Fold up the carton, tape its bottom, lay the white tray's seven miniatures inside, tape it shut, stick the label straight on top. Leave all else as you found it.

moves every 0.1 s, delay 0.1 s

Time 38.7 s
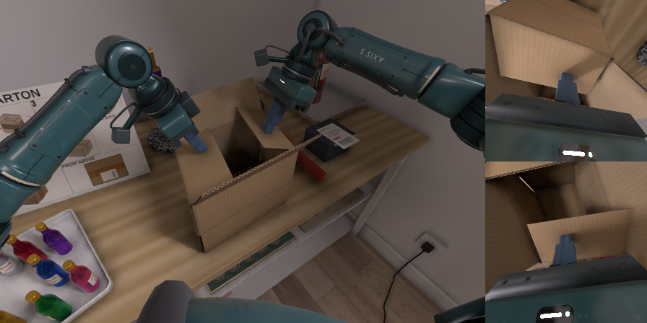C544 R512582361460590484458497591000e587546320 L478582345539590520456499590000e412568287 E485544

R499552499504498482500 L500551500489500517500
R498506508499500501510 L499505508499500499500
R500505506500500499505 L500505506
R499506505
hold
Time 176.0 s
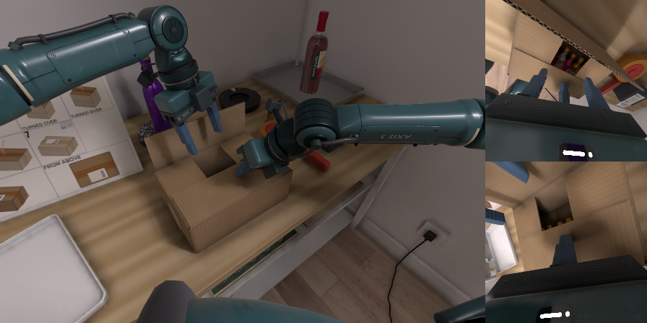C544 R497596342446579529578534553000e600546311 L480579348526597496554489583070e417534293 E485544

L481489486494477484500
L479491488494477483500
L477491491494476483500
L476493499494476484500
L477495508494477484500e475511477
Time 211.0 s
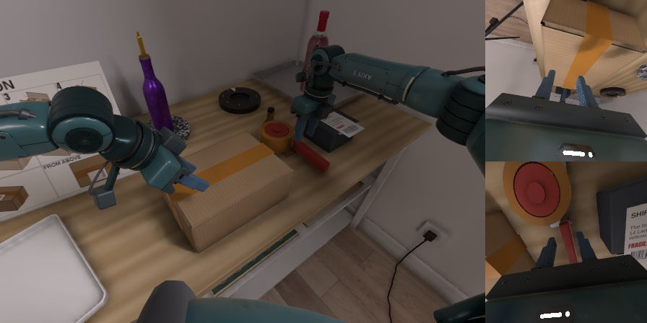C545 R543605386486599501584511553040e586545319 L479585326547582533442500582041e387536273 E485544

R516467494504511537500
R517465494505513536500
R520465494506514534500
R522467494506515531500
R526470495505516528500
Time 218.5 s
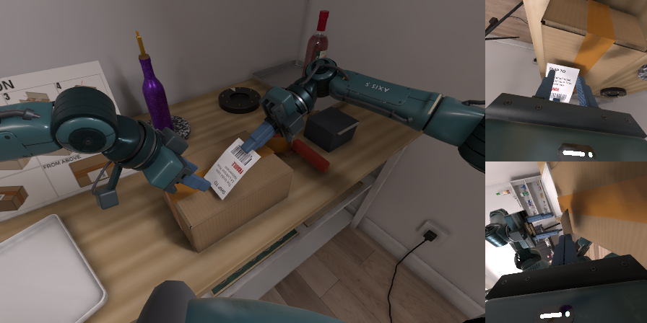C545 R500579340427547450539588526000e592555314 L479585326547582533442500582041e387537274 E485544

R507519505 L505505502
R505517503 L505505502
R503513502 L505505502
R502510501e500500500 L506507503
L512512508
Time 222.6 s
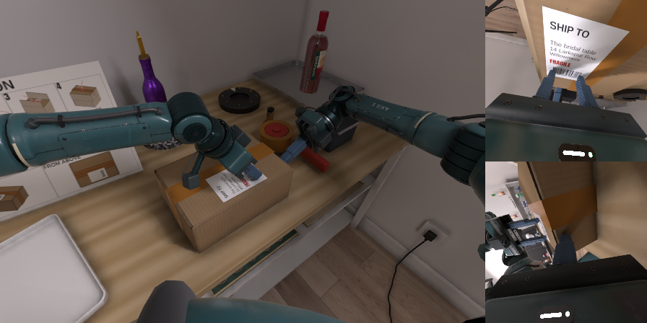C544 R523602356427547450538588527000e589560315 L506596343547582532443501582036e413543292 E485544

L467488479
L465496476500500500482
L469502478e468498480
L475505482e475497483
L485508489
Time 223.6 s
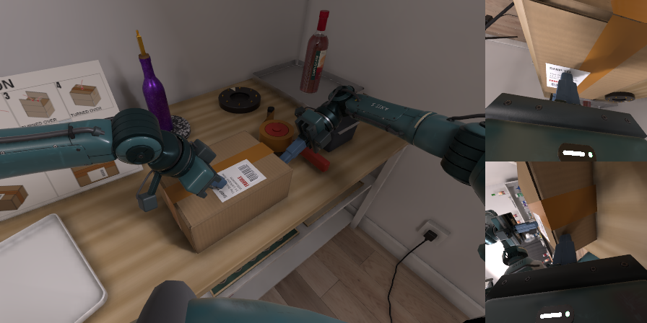C544 R523601356428547450539588527000e589560315 L489595332547582533442500582000e397542283 E485544

L521503515
L521503515
L520503514
L520503514
L520503514
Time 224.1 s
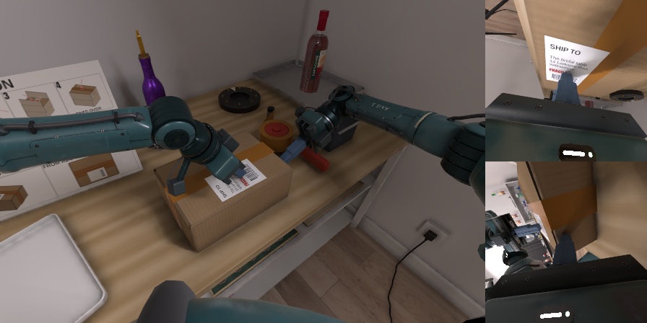C544 R523601356428547450538588527000e589560315 L500595340546582532443500582000e408543289 E485544

L520503515e522502509
L513503510e513501505
L505503504e505500502
hold
hold
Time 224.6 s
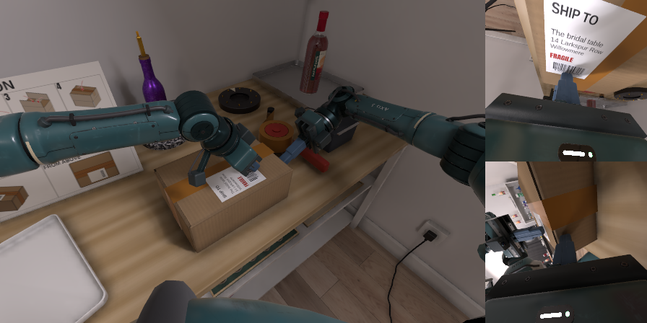C544 R523602356427547450538588527000e589561315 L507596345547582532443500582000e415544293 E485544

R502477502500500500516 L488485491501500500516
R506454506500500500533 L474468481500500500533
R509443507 L464466472
R508443506500500500540 L459475466500500499540
R509445505499500500532 L458482465500500499533e454490468
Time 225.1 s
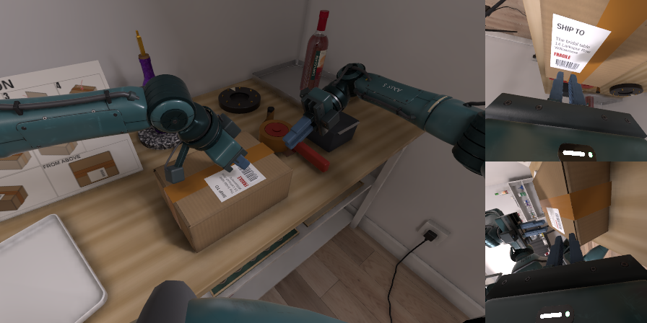C544 R525585357428547450538588527017e592554315 L498586337547582533443500582016e404538287 E485544

R511446504499500500533 L457484464500500500534e457488464
R518457505500500500500 L456486462
R525476505 L456488462499500500500
R528506505 L455487462
R526531504 L456487462
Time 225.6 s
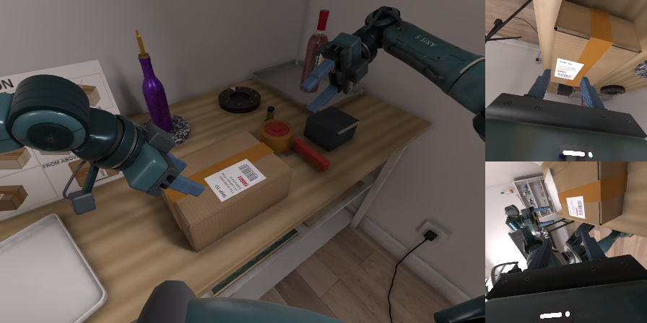C545 R534561360428547449539588527059e593544315 L474578318547582533442500582059e381534267 E485544

R516527502 L456488462
R505510500 L460489465e477498440
L475493477e488499462
L491497491e496499485
Le499499497
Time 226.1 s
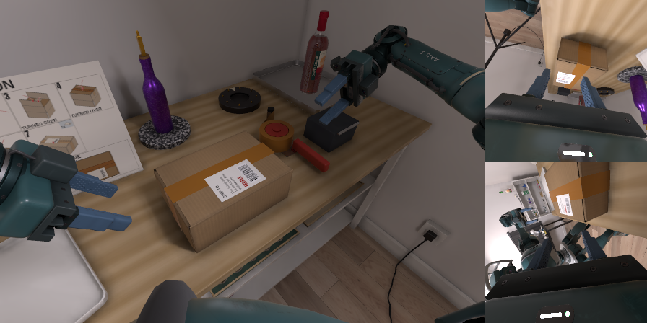C544 R541570361428547449538588527059e594548315 L454573300547582534442500582059e367535239 E485544

hold
hold
hold
hold
hold
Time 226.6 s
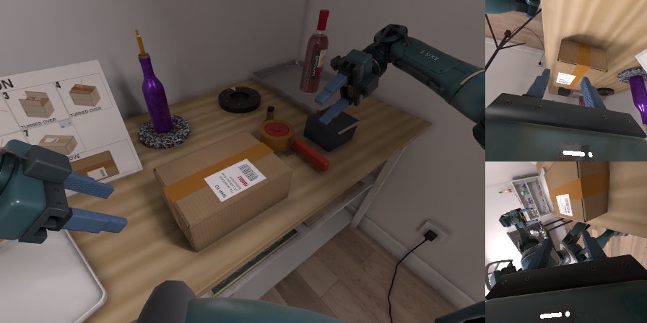C545 R541570361428547449538588527059e594547314 L454572300547582533443500582059e367534238 E485544

hold
hold
hold
hold
hold
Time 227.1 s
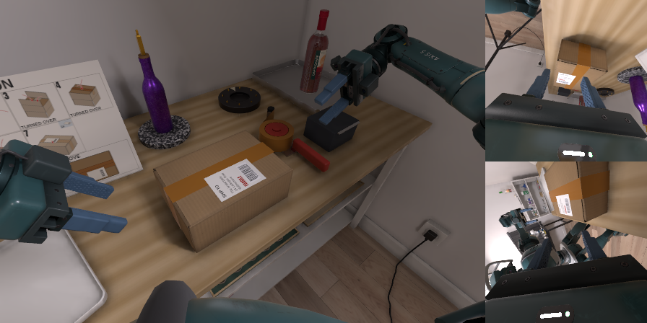C545 R541570361428547449538588527059e594547314 L454572300547582533443500582059e367534238 E485544

done
